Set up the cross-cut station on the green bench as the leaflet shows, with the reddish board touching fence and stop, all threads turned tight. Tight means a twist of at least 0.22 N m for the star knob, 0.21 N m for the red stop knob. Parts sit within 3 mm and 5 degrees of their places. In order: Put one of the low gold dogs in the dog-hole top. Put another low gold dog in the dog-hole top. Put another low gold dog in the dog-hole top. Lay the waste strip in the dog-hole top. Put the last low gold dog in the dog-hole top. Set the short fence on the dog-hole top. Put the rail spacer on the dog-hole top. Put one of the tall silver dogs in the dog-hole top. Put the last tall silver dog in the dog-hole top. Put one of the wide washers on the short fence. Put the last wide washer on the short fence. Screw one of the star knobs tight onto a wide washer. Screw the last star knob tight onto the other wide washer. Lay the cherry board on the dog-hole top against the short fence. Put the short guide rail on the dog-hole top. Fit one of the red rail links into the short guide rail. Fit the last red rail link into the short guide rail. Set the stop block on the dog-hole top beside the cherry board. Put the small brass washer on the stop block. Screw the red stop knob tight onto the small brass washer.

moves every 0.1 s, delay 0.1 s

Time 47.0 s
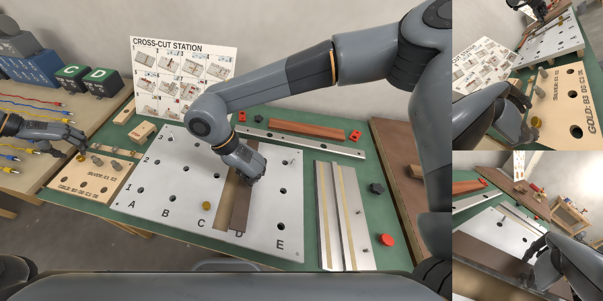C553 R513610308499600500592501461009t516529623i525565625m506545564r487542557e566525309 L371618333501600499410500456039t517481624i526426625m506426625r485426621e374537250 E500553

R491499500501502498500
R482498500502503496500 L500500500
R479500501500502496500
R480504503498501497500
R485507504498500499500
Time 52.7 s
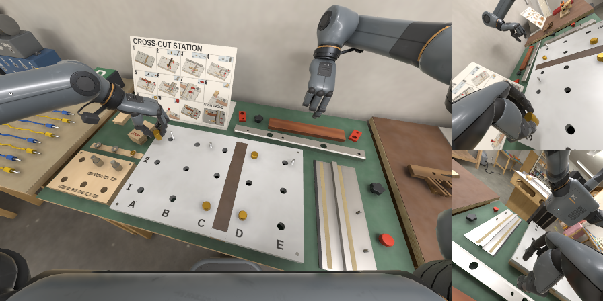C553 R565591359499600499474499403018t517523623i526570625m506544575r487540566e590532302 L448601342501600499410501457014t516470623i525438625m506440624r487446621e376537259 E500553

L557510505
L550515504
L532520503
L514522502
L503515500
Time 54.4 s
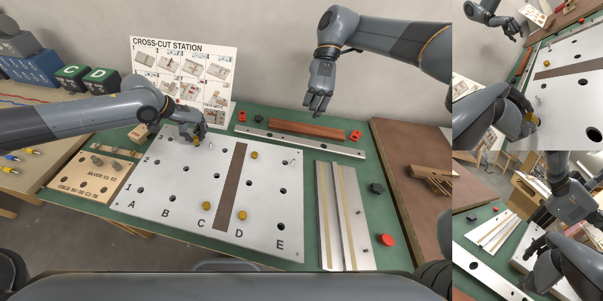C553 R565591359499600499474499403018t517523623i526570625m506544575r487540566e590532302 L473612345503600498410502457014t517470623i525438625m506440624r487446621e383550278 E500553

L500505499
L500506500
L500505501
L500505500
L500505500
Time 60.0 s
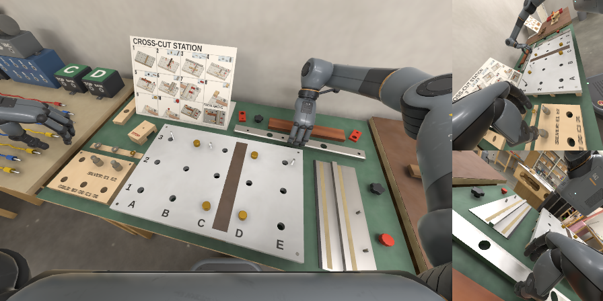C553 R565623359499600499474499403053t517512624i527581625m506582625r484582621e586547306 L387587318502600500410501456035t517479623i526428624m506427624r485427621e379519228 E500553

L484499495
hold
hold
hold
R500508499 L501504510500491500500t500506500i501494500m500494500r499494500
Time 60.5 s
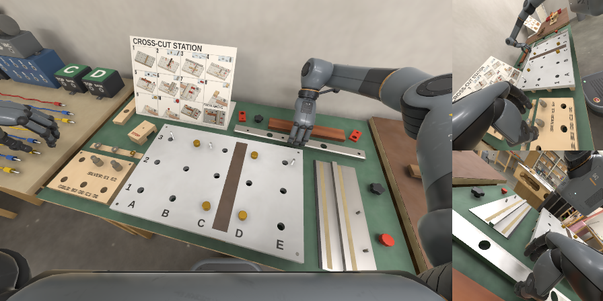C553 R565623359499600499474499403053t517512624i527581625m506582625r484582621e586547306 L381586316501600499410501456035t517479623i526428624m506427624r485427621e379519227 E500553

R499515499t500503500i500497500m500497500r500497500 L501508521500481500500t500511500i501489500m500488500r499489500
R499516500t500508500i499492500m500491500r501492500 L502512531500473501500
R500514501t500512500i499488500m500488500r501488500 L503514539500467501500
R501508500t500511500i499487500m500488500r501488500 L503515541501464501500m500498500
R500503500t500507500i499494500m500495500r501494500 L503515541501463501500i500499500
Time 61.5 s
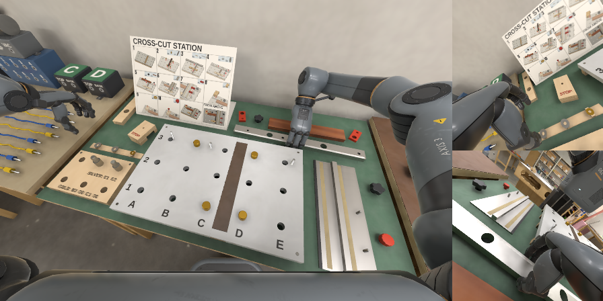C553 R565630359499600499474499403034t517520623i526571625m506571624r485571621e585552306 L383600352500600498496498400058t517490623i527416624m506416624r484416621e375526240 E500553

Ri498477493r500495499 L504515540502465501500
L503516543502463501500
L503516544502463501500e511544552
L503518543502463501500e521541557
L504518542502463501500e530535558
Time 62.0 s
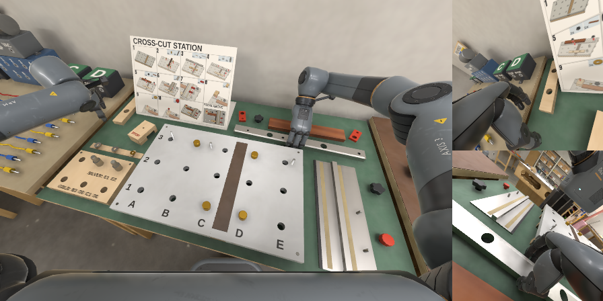C553 R565630359499600500474499403034t517520624i526570625m506571625r485571621e585552306 L385609374501600500559500419058t517490623i527416624m506416624r484416621e376549263 E500553

R500500500 L504519541501464501500
R500498500 L504520541501465501500
R500492500 L505521534501470501500e553516550
R499478500 L504521522501480501500e543509535
R494463498 L501515511501489501500
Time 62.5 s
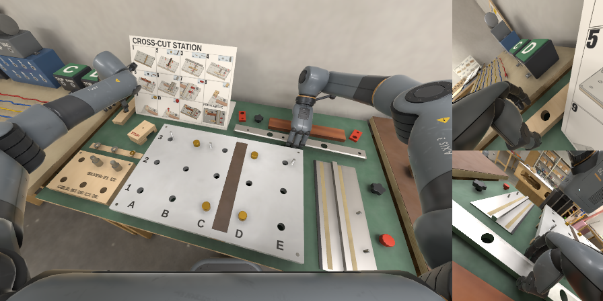C553 R565629358499600499474499403034t516520624i526570625m506571625r485571621e585551305 L386620394500600500595500469058t517490623i527416624m506416624r484416621e398563292 E500553

R486450495 L499507502
R477450492500499500500 L498501499
R468458490
R461468489
R456474489
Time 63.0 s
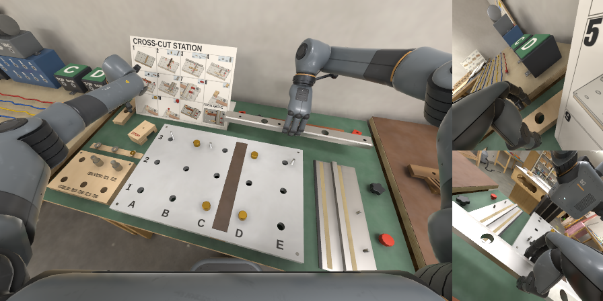C553 R554607355499600500475499403034t516520624i526570625m506571625r485571621e588539304 L386624397500600501597501475058t517490623i527416624m506416624r484416621e405565298 E500553

R454479487500499500500
R452483485e487490505
R451486486e484491506
R452489486e483496507
R452491486500499501500e481497507
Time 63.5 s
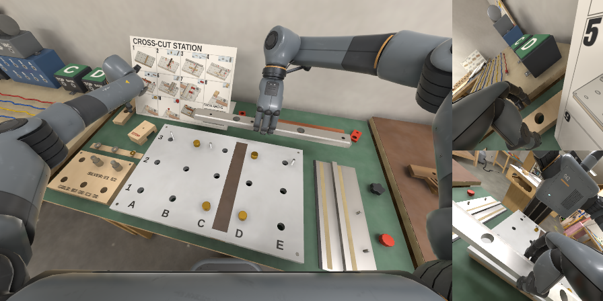C553 R528599348500600500476500403034t516520624i526570625m506571625r485571621e582533306 L386624397499600501597501475058t517490623i527416624m506416624r484416621e405565298 E500553

R451493486e477497508
R451496486e476500508 L500499499
R453500486e473503509
R460505488500499500500e475505507
R475511493e483508505
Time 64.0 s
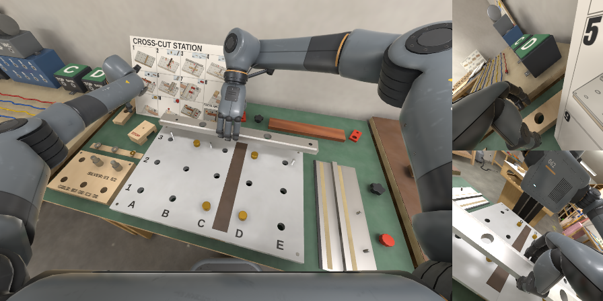C553 R502599340499600499477499403034t516520624i526570625m506571625r485571621e569533310 L386624397499600501597501475058t517490623i527416624m506416624r484416621e405565298 E500553

R489513496e492508503
R498507498e499505501
Re501500500
hold
hold
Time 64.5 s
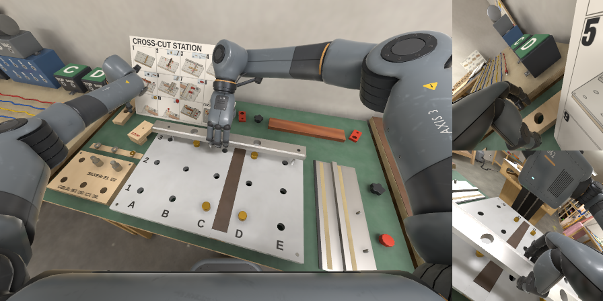C553 R497604339499600499478499403034t516520624i526570625m506571625r485571621e564537312 L386624397499600501597501475058t517490623i527416624m506416624r484416621e405566298 E500553

hold
hold
hold
Rt506538486i498478493
hold
hold
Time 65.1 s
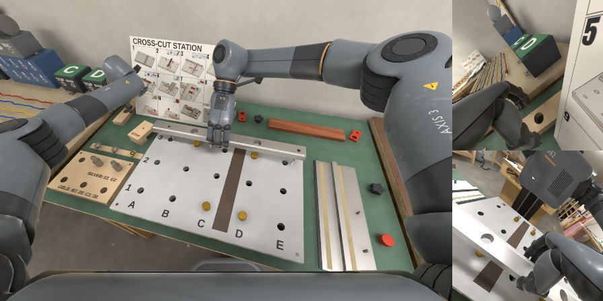C553 R497604339499600499478499403034t517520624i526570625m506571625r485571621e564536312 L386624397499600501597501475058t517490623i527416624m506416624r484416621e405566298 E500553

L500498498
R500496499
hold
hold
hold
R499497498501499500500
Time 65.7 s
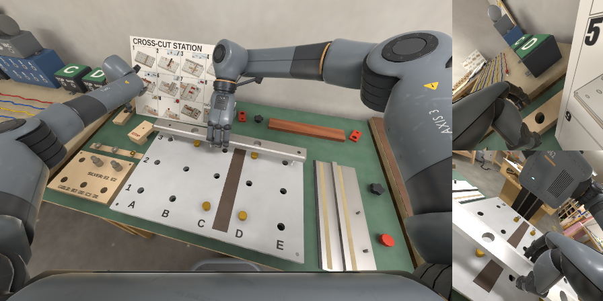C553 R497604339499600499478499403034t518520624i526570625m506570625r485570621e564536312 L386624396499600501597501475058t517490623i527416624m506416624r484416621e405565298 E500553

R499498497502498500500
R499497498501498500500t503537486
hold
R500497499
hold
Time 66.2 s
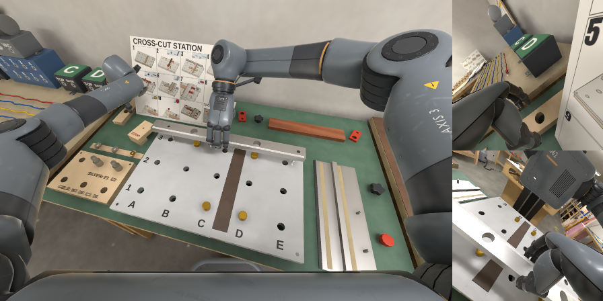C553 R496604338499600501480500402034t517520624i526570625m506570625r485570621e564536312 L386624396499600501597501475058t517490623i527416624m506416624r484416621e405565298 E500553

hold
hold
hold
R501497499
R501499500
R501501500
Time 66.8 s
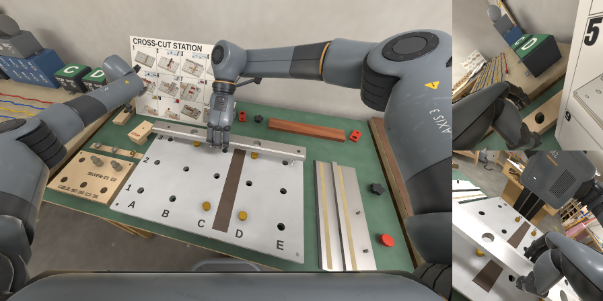C553 R497604338499600500480500402034t517520624i526570625m506570625r485570621e564536312 L386624396499600501597501475058t517490623i527416624m506416624r484416621e405565298 E500553

R500502499
R500502499
R500502499t503537487i498479493m500488496
R500502499
R500502499
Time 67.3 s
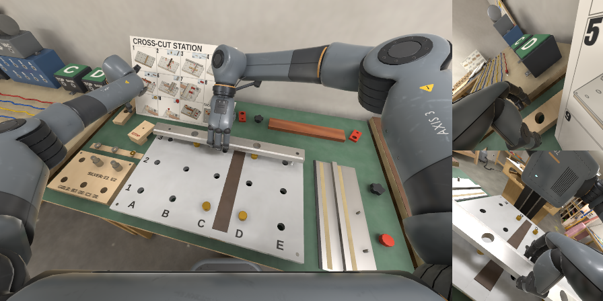C553 R497607338499600501480500402034t517520624i526570625m506570625r485570621e564537312 L386624396499600501597501475058t517490623i527416624m506416624r484416621e405565298 E500553

R500502499
R500502499
R500502499t503536488r500496499
R500501499
R500501499
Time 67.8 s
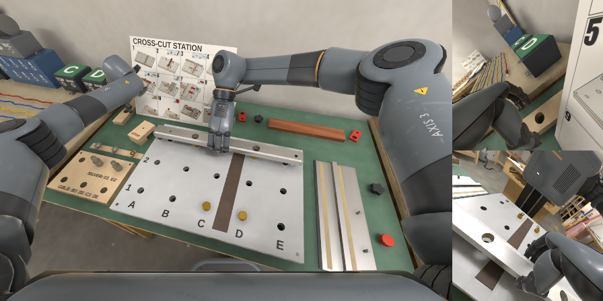C553 R497610338499600500480500402034t517520624i526570625m506570625r485570621e563539312 L386624396499600501597501475058t517490623i527416624m506416624r484416621e405565298 E500553

R500502499
R500502499
R500502499
R500502499
R500502499
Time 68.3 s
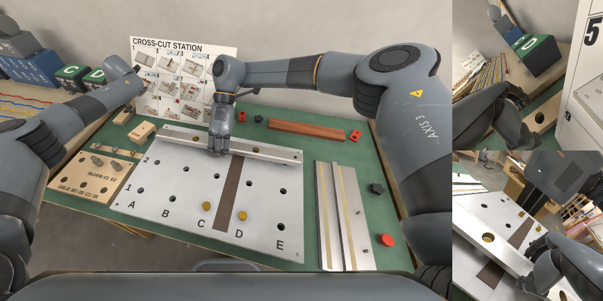C553 R497613338499600500480500402034t517520624i526570625m506570625r485570621e563540312 L386624396499600501597501475058t517490623i527416624m506416624r484416621e405565298 E500553

R500502499
R500502499
R500502499
R500502499
R500502499
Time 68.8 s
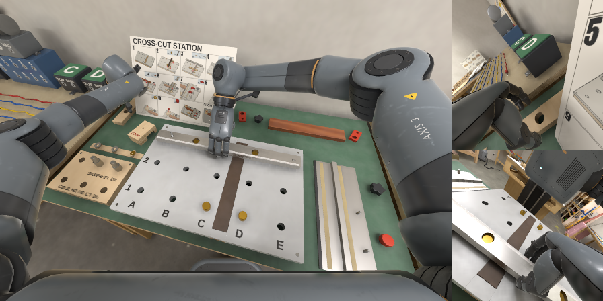C553 R497616338499600500480500402034t517520624i526570625m506570625r485570621e563542312 L386624396499600501597501475058t517490623i527416624m506416624r484416621e405565298 E500553

R500501499
hold
hold
R500501500t501519496i499489498m500494499r500498500 L499508499
Rt500501500i500500501m500499500r500500501 L499515499t500497500i500503500m500503500r500503500
Rt500499500i500501500m500501500r500501500 L499517499t500491500i499509500m500508500r501508500
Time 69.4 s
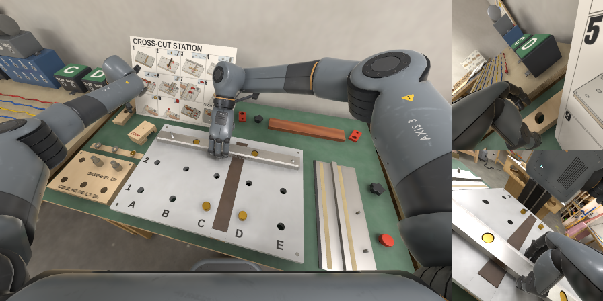C553 R496617339499600500480500402034t517520624i526570625m506570625r485570621e562543313 L386625396499600501597501474058t517490623i527416624m506416624r484416621e405566298 E500553

Rt500499500i500502500m500502500r500502500 L499513500t500488500i499512500m500512500r501512500
R501501500t500499499i500502499m500502499r500503499 L500508500t500489500i499512500m500512500r501512500
R501498499t500498500i500502500m500503500r500503500 L500503500t500498500i500503500m500507500r500505500
R502486499500501500500t500493500i501508500m500508500r499508500 Lt501488498i500505499m500500499
R506473498t500492500i501508500m500509500r499509500 Lt502472493i499512497m500503498r500503499
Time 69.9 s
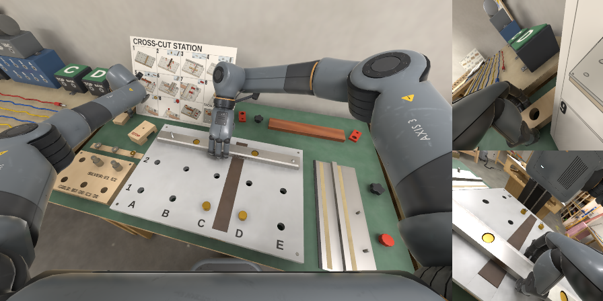C553 R497617338499600501480500402040t517517623i526573625m506573625r485573621e563543313 L386631396499600501597501475040t517484624i526427625m506427625r485427621e407569298 E500553

R523470494500503500500t500495500m500506500r499506500e527478492 Lt504461487i499519495m500507497r500505499
R542473489499507500500t500499500e544476485 Lt504463488
R553479487499509500500t500502500 Lt504461487i498522494m500512497
R557485486499509500500 Lt504462487
R558489486499509500500
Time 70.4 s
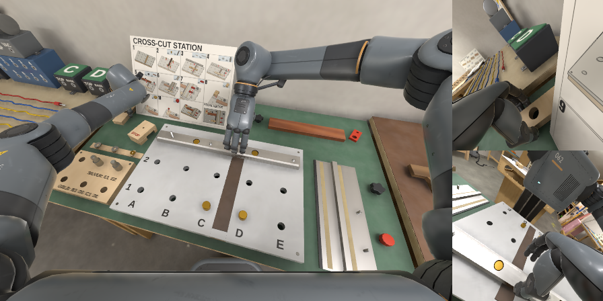C553 R513603335499600501471501404054t517511624i527581625m506581625r484581621e581532307 L386630396499600501597501474038t517480623i526426625m506426624r485426621e407569299 E500553

R558490485499509500500 Lm500511497
R558491485499509499500
R559492485499509499500e537491460
R559494486499509500500 L500499500
R555494486499508500500 L500497499
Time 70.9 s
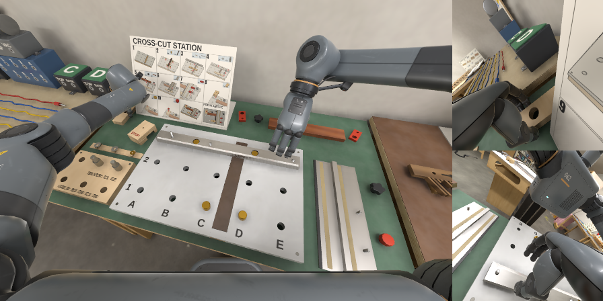C553 R545597327499600501455501411053t517512624i527581625m506581625r484581621e606527287 L386630396500600501597501475038t516481623i526427625m506426624r485426621e407569298 E500553

R534496491499505499500
hold
L499500501
R499501501
hold
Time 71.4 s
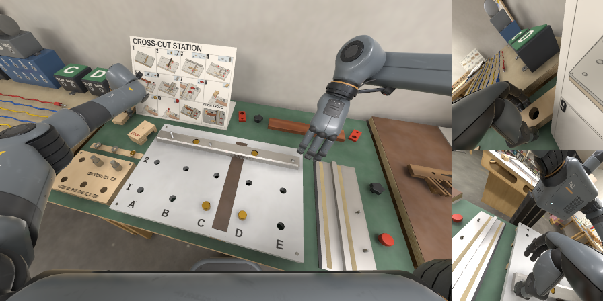C553 R560595324499600501448500415053t517512624i527581625m506581625r484581621e614526276 L386630396499600501597501475038t516481623i526427625m506426624r485426621e406568298 E500553

hold
R501500499 L501498500
R501500500
hold
hold
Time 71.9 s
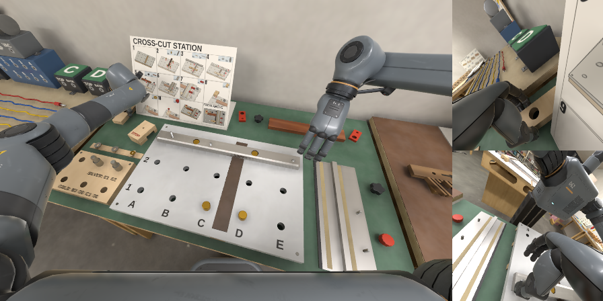C553 R560596324500600500448500414053t517512624i527581625m506581625r484581621e614526276 L386630396499600501597501475038t516481623i526427625m506426624r485426621e407568298 E500553

hold
R525498493500504500500 L498485495
R550495487500508501500 L494471488
R560494484500509501500 L488461475
R560494484500509500500 L483457464e457479467
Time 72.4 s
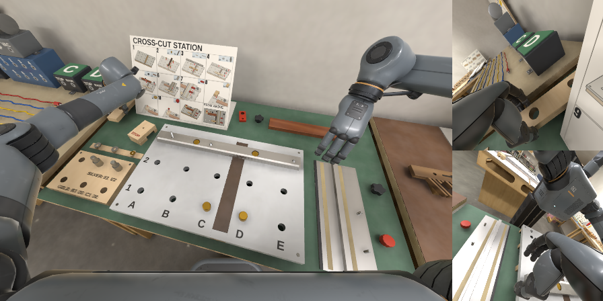C553 R574594320499600500442500419053t517512624i527581625m506581625r484581621e618527268 L384622392499600501597501474038t516481623i526427625m506426624r485426621e402566295 E500553

R558494484499509499500 L478459456500501500500e455473458
R556495486499509499500 L476463452500503500500
R555496486500508500500 L481467449500511499500
R553496487500508500500 L489470448499521499500
R542497489500506499500 L503477454499529500500
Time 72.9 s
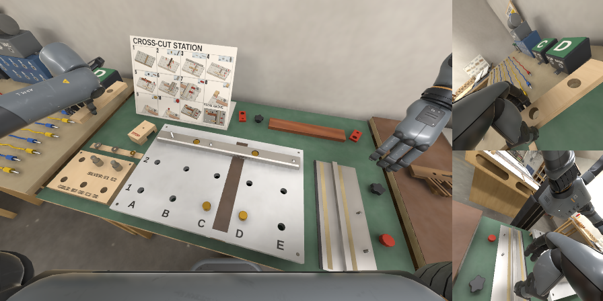C553 R606592313498600500429499430053t517512624i527581625m506581625r484581621e623528250 L374602367499600502593502463038t516481623i526427625m506426624r485426621e379552271 E500553

R529498492500504499500 L517485463499533500500
R514500497 L528493472498535499500
L535497479498536499500
R500500501 L540499484499536499500
L544500487499535499500
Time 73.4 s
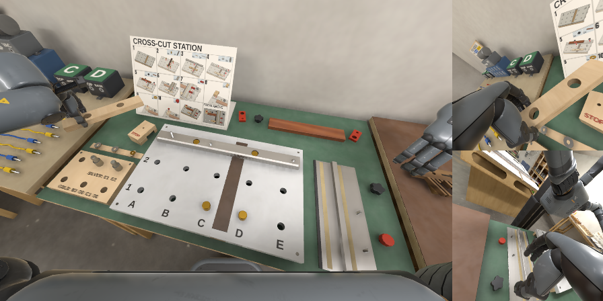C553 R616591311499600500425499433053t517512624i527581625m506581625r484581621e623528246 L387596350499600500552501415038t516481623i526427625m506426624r485426621e374530244 E500553

L546501489499535499500
L548503491500536498500
L549503492500536498500
L550503492499535499500
L549502493499535499500
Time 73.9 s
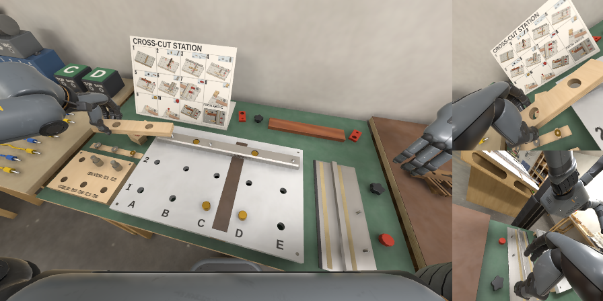C553 R616591311499600500425500433053t517512624i527581625m506581625r484581621e623528247 L413598345500600500488500401038t516481623i526427625m506426624r485426621e376525239 E500553

L548501493499535499500t505462487
L548500492499536499500
L546499491499536498500
L544498490499535498500e500516525
L542497489499535499500
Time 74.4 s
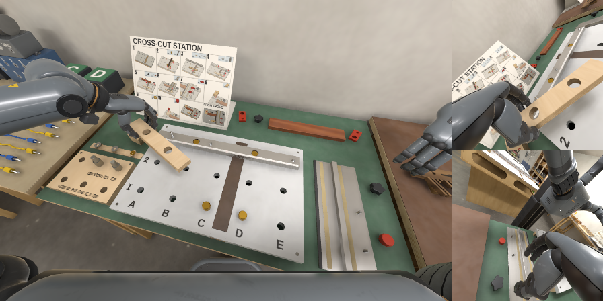C553 R616591311499600501425500433053t517512624i527581625m506581625r484581621e623528247 L438598340500600498429499430038t517481623i526427625m506426624r485427621e374533248 E500553

L541496487499536499500
L539495486499536499500
L536494485499535499500
L535494483499535499500
L534494482499535499500
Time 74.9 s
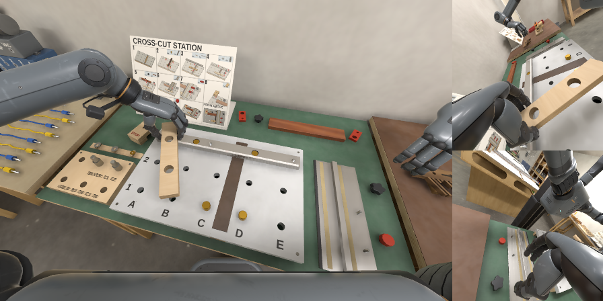C553 R616591311499600501425500433053t517512624i527581625m506581625r484581621e623528246 L459596332499600498401499490038t517481623i526427625m506426624r485427621e377544265 E500553

L533495481499534499500
L532495479499534499500e520513533
L530496478499535500500e523509533
L530497476500535500500
L530499474499534500500
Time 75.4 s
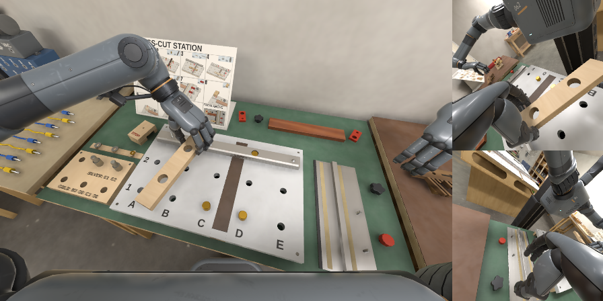C553 R616591311499600501425500433053t517512624i527581625m506581625r484581621e623528246 L477593321499600498416500554038t517481623i526427625m506426624r485427621e387552284 E500553

L530502472499535500500
L530504471499535499500
L531507469500534499500
L532511467500534500500e541508524
L533515463499534500500e546508522
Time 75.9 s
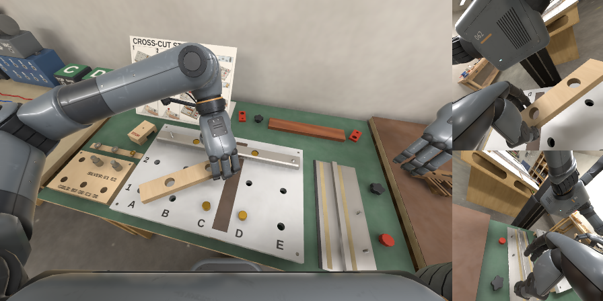C553 R616591311499600500425500433053t517512624i527581625m506581625r484581621e623528246 L494596305499600499468501595038t517481623i526427625m506426624r485427621e406559300 E500553

L534518460499533500500
L534520459500529499500
L531521462500523499500
L521521473500514500500
L511519485500506500500
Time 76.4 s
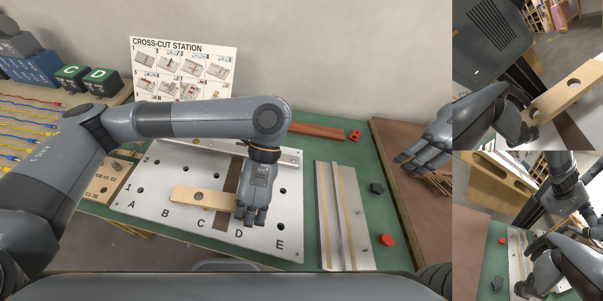C553 R616591311499600500425500433053t517512624i527581625m506581625r484581621e623528247 L511607284498600499522501598038t517481623i526427625m506426624r485427621e432565309 E500553

L503512495500502499500
L500503499
hold
hold
hold
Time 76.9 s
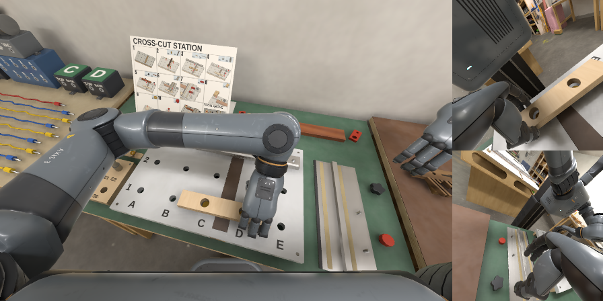C553 R616591311499600501425500433053t517512624i527581625m506581625r484581621e623528246 L513611282499600499525501597038t517481623i526427625m506426624r485427621e436568309 E500553

hold
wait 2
L499500500
R499500501 L499501501
hold
hold
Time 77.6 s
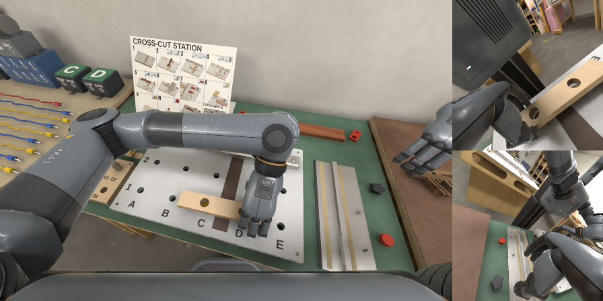C553 R616591311499600501425499433053t517512624i527581625m506581625r484581621e623528247 L513611282499600499525501597038t517481623i526427625m506426624r485427621e436568309 E500553

hold
L500500499
L500501499501501502500
L501502500
L501502500501501501500
L500504499
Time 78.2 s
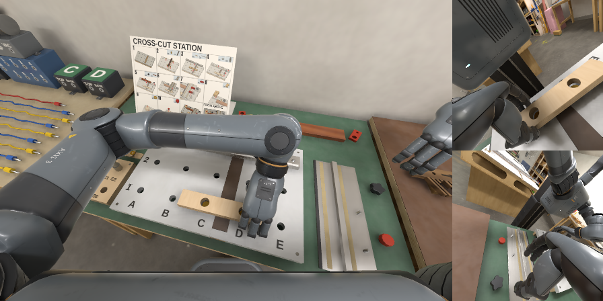C553 R616591311499600500425500433053t517512624i527581625m506581625r484581621e623528247 L513612282497600500526501597038t517481623i526427625m506426624r485427621e437568309 E500553

L499505499
L499504500
L500504501
L500505500
L500505499
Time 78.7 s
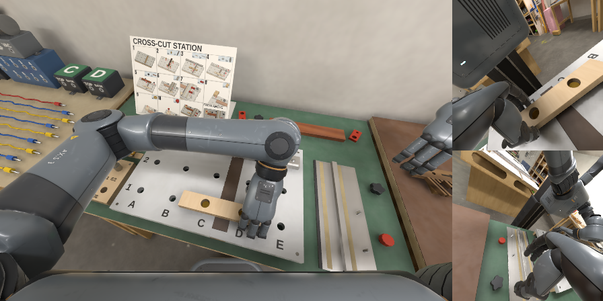C553 R616591311499600501425500433053t517512624i527581625m506581625r484581621e623528247 L513615282497600500526500597038t517481623i526427625m506426624r485427621e437569309 E500553

L500504500
L500504500
L499504500
hold
L500502500
L500502500500500501500m500510498r500506498
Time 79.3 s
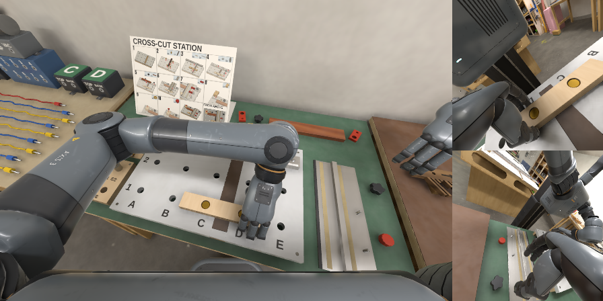C553 R616591311499600501425500433053t517512624i527581625m506581625r484581621e623528247 L513617282497600500526500596038t517481623i526427625m506426624r485427621e437570309 E500553

L500500500500500500500
L500500500500500500500
hold
Lr500505499
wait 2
Lt503467490i499519495m500508498r500504499
L499501500t501486497i500508498m500504499r500502500
Lt500501500i500499500m500499500r500499500
L499500500t500501500
Lt500501500i500498500m500498500r500498500
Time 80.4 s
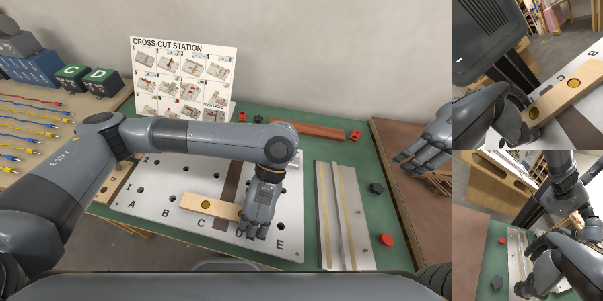C553 R616591311499600501425500433053t517512624i527581625m506581625r484581621e623528247 L513617282497600500526501596041t517483624i526425624m506426625r485426621e437570309 E500553

L500498500i500499500m500499500r500499500
L499486501t500497500i500501500m500501500r500502500
L495472502500499500500t501489499i500505500m500503500r501506500
L483463506500496500500t501480497i499510499m500506499r500501500e480469505
L470462511500493500500t502476494i499513497m500507498e465463502
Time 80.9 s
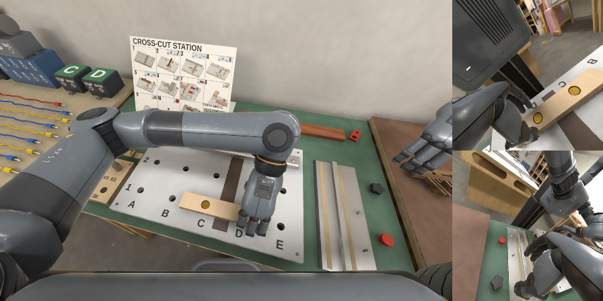C553 R616591311499600500425499433053t517512624i527581625m506581625r484581621e623528247 L511609283497600500525501597035t517478623i526427625m506426625r485428621e436568309 E500553

L459471516500490500500t499506501i500497500m500499500
L470486512499493500500
Li501491502
hold
hold
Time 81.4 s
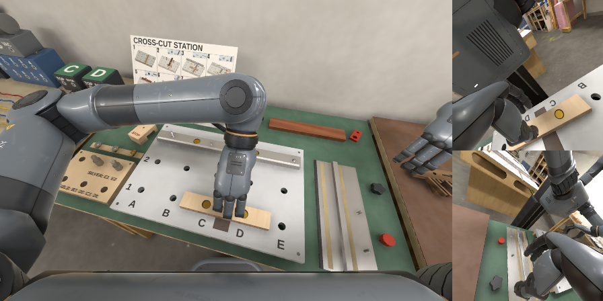C553 R616590311499600500425500433053t517512624i527581625m506581625r484581621e624528247 L499598288498600500514501599036t516479624i526426625m506426624r485426621e420557307 E500553

L500500500
hold
hold
L491501503500498500500
L479501509500495500500
